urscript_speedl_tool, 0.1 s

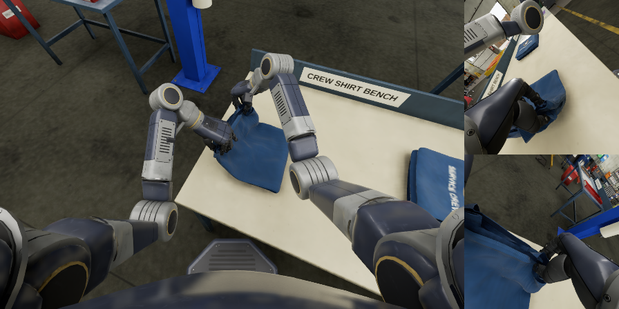R 40 561 512, 11 99 -2, -81 10 58, 5, tips 19 37 124, 21 59 127, 5 56 126, -13 51 123, -27 51 109. L -35 560 332, 12 99 0, -97 12 19, 5, tips 14 -29 124, 21 -48 125, 8 -49 125, -12 -48 122, -28 -88 110. Base. Head 0 60. Camera 685, 0 87 49, 100 0 0

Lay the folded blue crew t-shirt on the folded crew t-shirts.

speedl(in_tool([-0.010, -0.018, -0.068, -0.08, -0.04, 0.00]), a=5) # right
rq_move(255) # right
set_thumb([0.000, 0.000, 0.000]) # right
set_index([0.000, 0.000, 0.000]) # right
set_middle([0.000, 0.000, 0.000]) # right
set_ring([0.000, 0.000, 0.000]) # right
set_little([0.000, 0.000, 0.000]) # right
speedl(in_tool([-0.001, -0.021, -0.066, -0.10, -0.06, -0.03]), a=5) # left
rq_move(255) # left
set_thumb([0.000, 0.000, 0.000]) # left
set_index([0.000, 0.000, 0.000]) # left
set_middle([0.000, 0.000, 0.000]) # left
set_ring([0.000, 0.000, 0.000]) # left
set_little([0.000, 0.000, 0.000]) # left
set_base([0.000, 0.000, 0.00])
set_head([0.00, 0.00])
